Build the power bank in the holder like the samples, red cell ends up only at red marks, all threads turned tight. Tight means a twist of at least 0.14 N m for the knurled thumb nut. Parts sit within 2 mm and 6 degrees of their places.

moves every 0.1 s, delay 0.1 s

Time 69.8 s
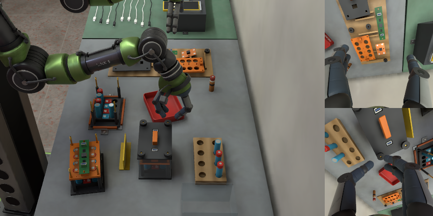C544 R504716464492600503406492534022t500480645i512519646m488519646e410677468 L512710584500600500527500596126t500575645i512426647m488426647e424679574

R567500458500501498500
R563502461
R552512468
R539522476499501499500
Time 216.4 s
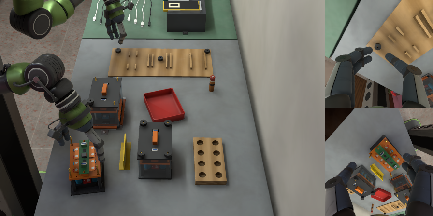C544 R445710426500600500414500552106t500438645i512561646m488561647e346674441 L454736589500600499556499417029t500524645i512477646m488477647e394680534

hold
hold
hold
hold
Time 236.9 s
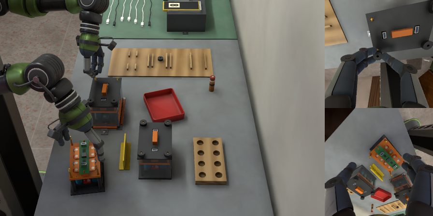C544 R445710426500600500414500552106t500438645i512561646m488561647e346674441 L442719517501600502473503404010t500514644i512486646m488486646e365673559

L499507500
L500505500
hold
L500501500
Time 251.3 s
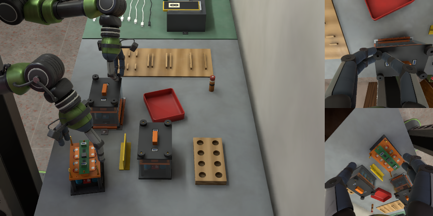C544 R445710426500600500414500552106t500438645i512561646m488561647e346674441 L460722517508600502481503402010t500514645i512487646m488487646e376677553

hold
L500502500
L500504500t500492497i500508497m500506498
Lt500497499i500503499m500502499
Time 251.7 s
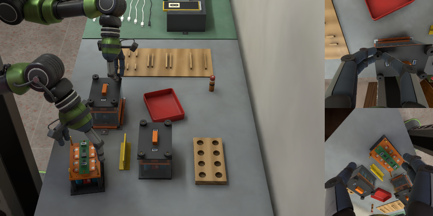C544 R445710426500600500414500552106t500438645i512561646m488561647e346674441 L460722517508600502481503402010t500514645i512487646m488487646e376677553

Lt500501500i500499500m500499500
Lt500502500i500498500m500498500
Lt500503500i500497500m500497500
Lt500504500i500496500m500496500
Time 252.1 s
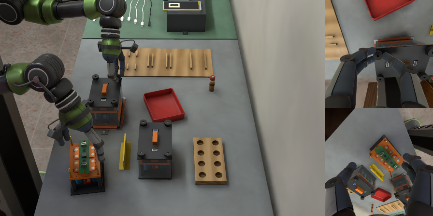C544 R445710426500600500414500552106t500438645i512561646m488561647e346674441 L460723517508600502481503402014t500516645i512485646m488485646e376677553

Lt500505500i500495500m500494500
Lm500494500
L499500500m500497500
hold
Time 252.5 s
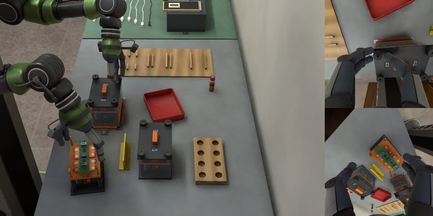C544 R445710426500600500414500552106t500438645i512561646m488561647e346674441 L460723517508600502481503402023t500521645i512481646m488480646e376677553

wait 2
L500498500
L500491500
L500482500
L499477501
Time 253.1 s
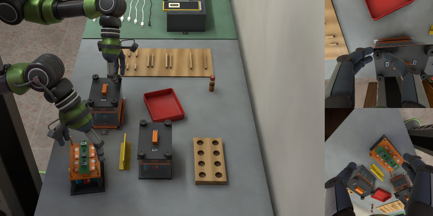C544 R445710426500600500414500552106t500438645i512561646m488561647e346674441 L460722517508600502481503402025t500522645i512480646m488479646e376677553

L499476501
L499482501
hold
hold
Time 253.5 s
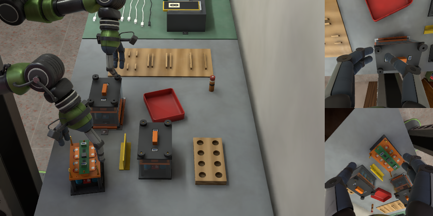C544 R445710426500600500414500552106t500438645i512561646m488561647e346674441 L460715517508600501481503402025t500522645i512480646m488479646e377678553

hold
hold
hold
B495503500
B486507500
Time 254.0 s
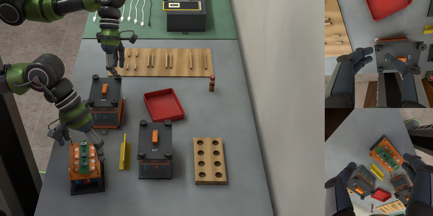C544 R445711426500600500414500552106t500438645i512561646m488561647e346674441 L460715517508600502481503402025t500522645i512480646m488479646e378678553

B476513500
B467518500
B459522500
L497499503 B452526500
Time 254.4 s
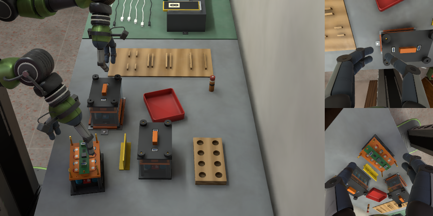C544 R435711434500600500414500552106t500438645i512561646m488561647e337674447 L450715524507600502481503402025t500522645i512480646m488479646e369678560

B447529500
B444530500
B443531500
B442532500
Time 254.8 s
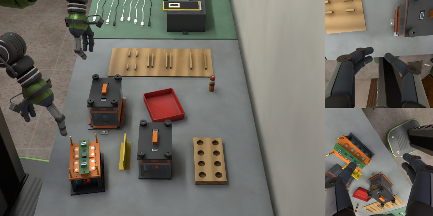C544 R417710449500600500414500552106t500438645i512561646m488561647e318674464 L432715540508600502481503402025t500522645i512480646m488479646e350678576

B443531500
B446529500
B451526500
B457523500
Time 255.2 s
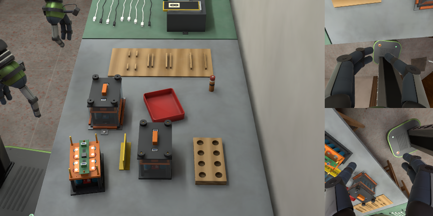C544 R392710469500600500414500552106t500438645i512561646m488561647e296674482 L408715560508600501481503402025t500522645i512480646m488479646e328678594

B464519500
B473515500
B482510500
hold
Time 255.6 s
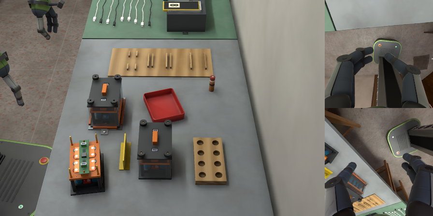C544 R379710480501600500414501552106t500438645i512561646m488561647e282674493 L395714570508600501481503402025t500522645i512480646m488479646e314678605

hold
R502501497
hold
hold
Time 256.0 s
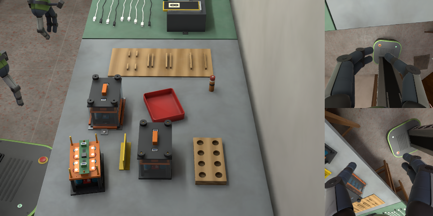C544 R380711480500600500414500552106t500438645i512561646m488561647e281674495 L395715570508600502481503402025t500522645i512480646m488479646e312678607

hold
R504499502500508500500t500502500i500497500m500499500 L504499494500497500500t500502500i500498500m500499500
R512500502500517500500t500511500i500488500m500490500 L513500485500494500500
R520500502500526500500t500512500i500487500m500489500 L524501473500490501500
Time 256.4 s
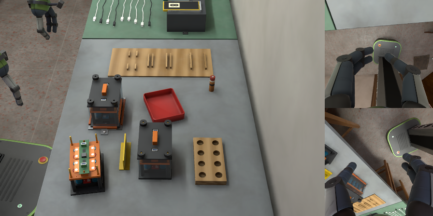C544 R380710480500600500416500555104t500439646i512560646m488561647e281675495 L395715570508600502482503402027t500522645i512479646m488478646e313678607

R526501502500533500500t500512500i500487500m500489500 L532501465499487501500
R531501502500541500500t500512500i500488500m500489500 L539501457499484502500i500499500
R536500503500547500500t500512500i500487500m500489500 L543501452499481502500
R539500504499552499500t500512500i500488500m500489500 L547500447498479502500
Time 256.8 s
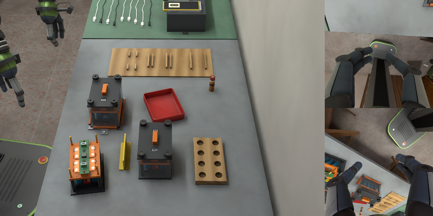C544 R388711481500600501442499581075t500454646i512544646m488547647e292678492 L405715559506600503496503400029t500524645i512478646m488478646e323680606

R543499503499553498500t500512500i500488500m500488500 L549500444498478501500
R551498501499551495500t500512500i500488500m500488500 L551500442498478501500
R561498498499546490500t500512500i500488500m500488500 L550500442498478501500
R570497495500541486500t500505500i500495500m500488500 L549500444498478501500
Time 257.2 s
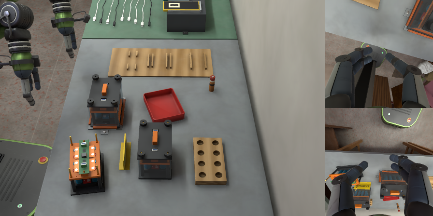C544 R400711481502600500488500599050t500466646i512532646m488535647e315681492 L419716544503600503517502401029t500524645i512477646m488478646e341681599

R576498493501536482500t500505500i500495500m500494500 L546500447498479501500
R579498493504535479500t500504500i500497500m500494500 L541500452498481500500
R580499495507536478500t500504499m500498499 L536500459498484500500
R578500498512540477500t500502500m500497500 L529500467498487500500
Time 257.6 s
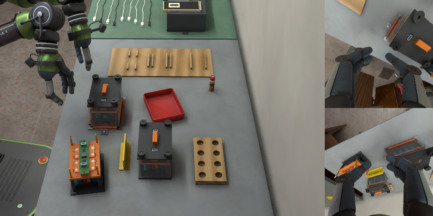C544 R427711479521598497535496594033t500475646i512524646m488525647e336679493 L435716524500600502541501409029t500524645i512477646m488478646e356679588

R574502501516543478500 L522499474498490500500
R567502504520546480500m500499500 L514499484
R559503506523547482500 L507499492499496499500
R549502508525548486500
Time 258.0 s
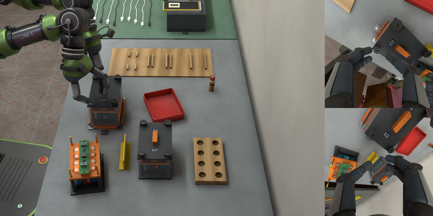C544 R451712479542591498569470566030t500476646i512523646m488523647e353674493 L443716516500600500551500414029t500524645i512477646m488478646e364675581

R540502509525549489500
R531502509526550494500
R523502509526550499500
R516502509525550504500
